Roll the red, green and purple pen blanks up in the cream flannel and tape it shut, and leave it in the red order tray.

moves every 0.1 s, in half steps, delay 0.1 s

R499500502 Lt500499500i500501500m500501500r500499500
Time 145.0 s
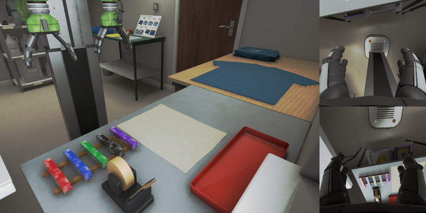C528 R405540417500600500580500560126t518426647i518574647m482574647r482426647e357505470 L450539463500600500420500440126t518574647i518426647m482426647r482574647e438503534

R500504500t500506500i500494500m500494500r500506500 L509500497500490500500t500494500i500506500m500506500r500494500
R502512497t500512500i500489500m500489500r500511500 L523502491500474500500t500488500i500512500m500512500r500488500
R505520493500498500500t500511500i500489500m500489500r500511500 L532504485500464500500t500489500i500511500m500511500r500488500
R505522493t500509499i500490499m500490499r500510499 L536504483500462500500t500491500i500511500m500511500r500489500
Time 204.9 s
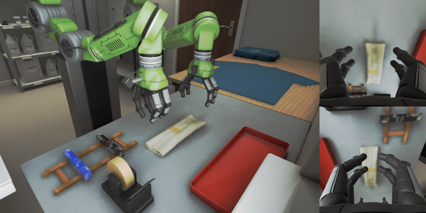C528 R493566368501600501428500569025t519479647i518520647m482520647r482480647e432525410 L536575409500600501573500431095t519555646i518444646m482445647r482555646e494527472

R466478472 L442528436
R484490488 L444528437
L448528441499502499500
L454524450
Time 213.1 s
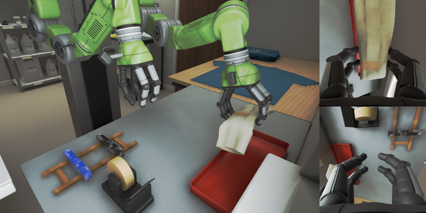C528 R490552361517597484430523567025t519479647i518520647m482520647r482480647e427530413 L561563358526594476569465437060t518539647i518462646m482462646r482539647e508520440

R497522503e503524500 L499518504e501526496
R499520501e503522500 L499518504e501526496
R500520503e503522500 L499520501e501524496
R499520501e503522500 L499520501e501524496
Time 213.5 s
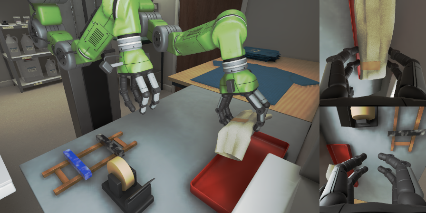C528 R490557361517597484430523567025t519479647i518520647m482520647r482480647e427535413 L561568359526594476569465437060t518539647i518462646m482462646r482539647e508525440

R499518501e503522500 L499518501e501524496
R499520501e503524500 L500516503e501524496
R499522504e503524500 L499520504e501526496
R499522504e503524500 L499520504e501526496
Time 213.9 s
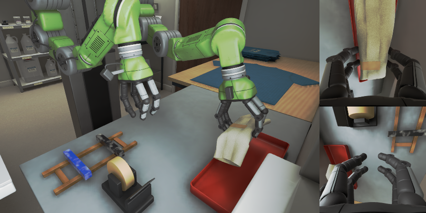C528 R490562361517597484430523567025t519479647i518520647m482520647r482480647e427540413 L561573358526594476569465437060t518539647i518462646m482462646r482539647e509530440

R499522501e503524500 L497520503e501526496
R499520501e503524500 L499520501e501524496
R499520501e503522500 L499520501e501524496
R500520503e503522500 L500518503e501524496
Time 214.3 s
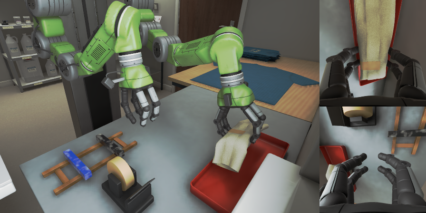C528 R490567361517597484430523567025t519479647i518520647m482520647r482480647e427545413 L561578358526594476569465437060t518539647i518462646m482462646r482539647e509535440

R500516503e503520500 L499514504e501524496
R497508503e504514499 Le501520496
R497500503e501506499
L499496501
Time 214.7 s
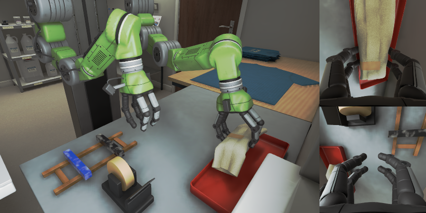C528 R490570361517597484430523567025t519479647i518520647m482520647r482480647e427548413 L561581359526594476569465437060t518539647i518462646m482462646r482539647e509538440

hold
hold
hold
L508502494500500497500
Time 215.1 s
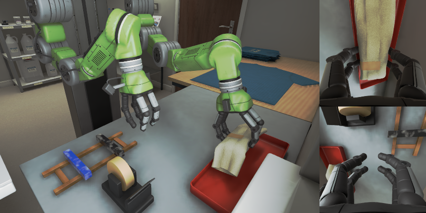C528 R490569362517597484430523567025t519479647i518520647m482520647r482480647e427547413 L561581358526594476569465437060t518539647i518462646m482462646r482539647e509538440

L518508484
L528518474500502500500
L531526474
L524530481
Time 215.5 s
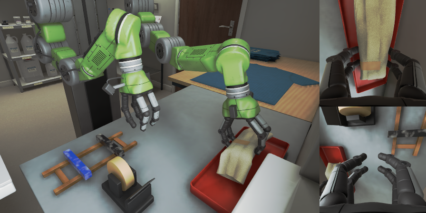C528 R490570361517597484430523567025t519479647i518520647m482520647r482480647e427547413 L567586353524594478569467435060t518539647i518462646m482462646r482539647e513531435

L514534491497500497500
L506530497
L501522499
L500512500
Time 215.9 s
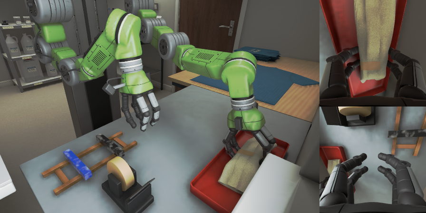C528 R490569362517597484430523567025t519479647i518520647m482520647r482480647e427547413 L568592352524594478569467435060t518539647i518462646m482462646r482539647e514529433

hold
hold
hold
L500496503500500500500
Lt500484497i500525495m500525495r500475495
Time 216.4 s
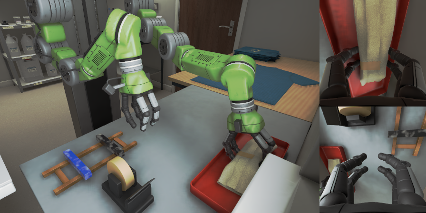C528 R490570362517597484430523567025t519479647i518520647m482520647r482480647e427547413 L568593352524594478569467435060t518539647i518462646m482462646r482539647e515528433

Lt500497499i500507499m500507499r500492499
L499496501t500505500i500494500m500494500r500505500
Lt500506500i500492500m500492500r500507500
Lt500507500i500490500m500491500r500508500
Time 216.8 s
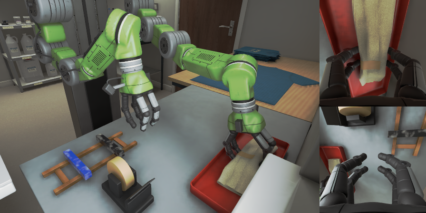C528 R490569362517597484430523567025t519479647i518520647m482520647r482480647e427547413 L569592351524594478569467435068t518543647i518459647m482458647r482542647e515528432

Lt500503500i500495500m500496500r500504500
L499498504i500499500r500501500
L497482506
L496462507
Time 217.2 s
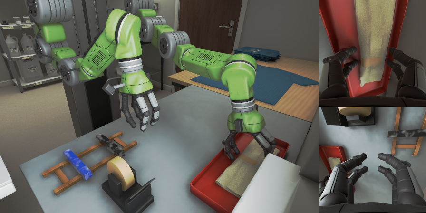C528 R490570361517597484430523567025t519479647i518520647m482520647r482480647e427547413 L568591352524594478569467435075t518546646i518454647m482454647r482546647e514528433

L492442509
L487426513
L481418520
L474420527
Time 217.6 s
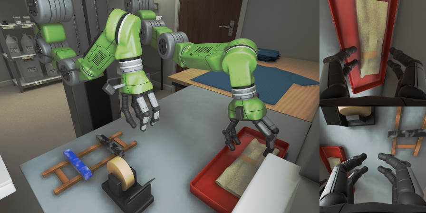C528 R490570362517597484430523567025t519479647i518520647m482520647r482480647e427547413 L566576354525594477569466435075t518546646i518455647m482454647r482546647e513529435

L465428536
L457436542
L451446547
L446456550
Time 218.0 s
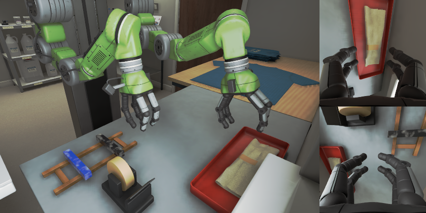C528 R490570362517597484430523567025t519479647i518520647m482520647r482480647e427547413 L559564361525594477569466436075t518546647i518455647m482454647r482546647e508532440

L450468549
L457476542
L465482533
L474486524
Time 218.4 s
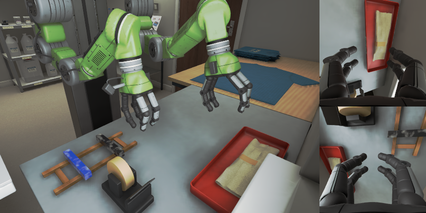C528 R490569362517597484430523567025t519479647i518520647m482520647r482480647e427547413 L548557371525594477569466436075t518546647i518455647m482454647r482546647e503535446

L486494514
hold
L500500503
hold
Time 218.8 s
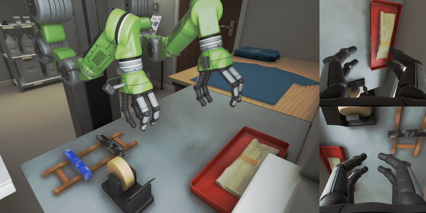C528 R490570362517597484430523567025t519479647i518520647m482520647r482480647e427547413 L547556372525594478569467435075t518546647i518455647m482454647r482546647e502535447

hold
hold
hold
hold
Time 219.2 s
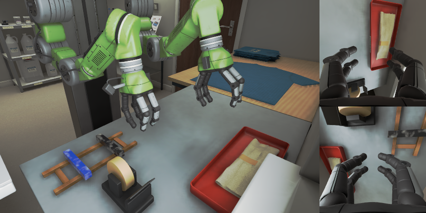C528 R490569362517597484430523567025t519479647i518520647m482520647r482480647e427547413 L547556372525594478569467435075t518546647i518455647m482454647r482546647e502535447

hold
hold
hold
hold
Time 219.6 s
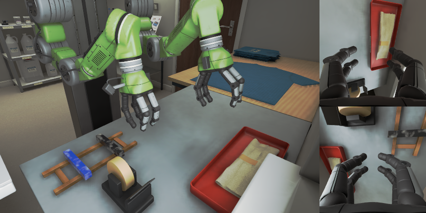C528 R490570362517597484430523567025t519479647i518520647m482520647r482480647e427547413 L547556372524594478569467435075t518546647i518455647m482454647r482546647e502535447

done
